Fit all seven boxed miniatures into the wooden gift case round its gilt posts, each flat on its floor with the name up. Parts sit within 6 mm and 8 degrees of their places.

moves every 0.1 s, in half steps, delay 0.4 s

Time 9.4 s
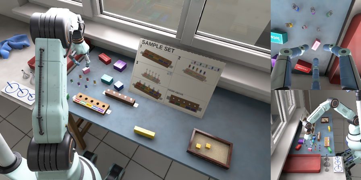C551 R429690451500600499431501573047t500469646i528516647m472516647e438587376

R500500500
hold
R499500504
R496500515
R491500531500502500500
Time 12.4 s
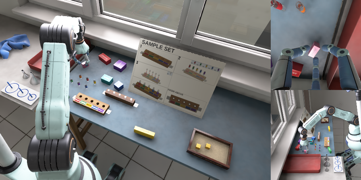C551 R425700465500600500435500576038t500473646i524513647m476513647e435602387

Rt500501500i499499500m501499500
Rt500502499i497498498m503498498
hold
hold
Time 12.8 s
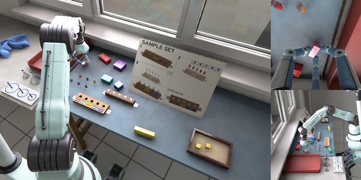C551 R425700465500600500435500576027t500478647i519511647m481511647e435602387

hold
R500480500
R502458497
R514440486501502498500
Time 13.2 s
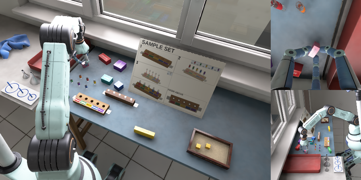C551 R425700465500600499435500576024t500478647i516510646m484510646e435602387

R528434474501506498500
R546438458500510500500
R561454442500514500500
R572474432498516499500
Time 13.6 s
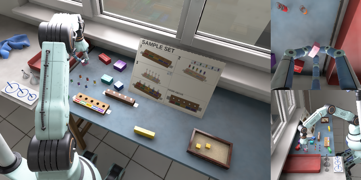C551 R426694465500600500435500576024t500478647i516510646m484510646e436599385

R575488427498518499500
R577496426498518499500
R580498425500518497500
R578500427501518498500
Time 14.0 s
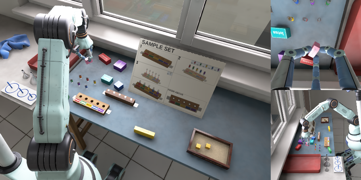C551 R439682453500600501443500582024t500478647i516510646m484510646e442584373

R575500427500518500500
R577500426498518499500
R578500427500518497500
R578500427500518497500
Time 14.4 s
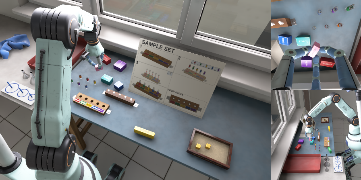C551 R454681439501600501453500588024t500478647i516510646m484510646e447576364

R575498427500516497500
R575498427498516499500
R575500427498518499500
R577500428500518497500
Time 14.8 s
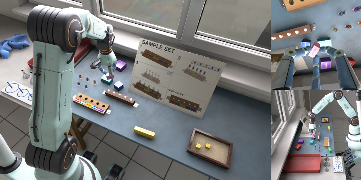C551 R474682421502600502467499594024t500478647i516510646m484510646e453569351

R577500428501518498500
R577500426501518498500
R577500426500518497500
R575500427498518499500
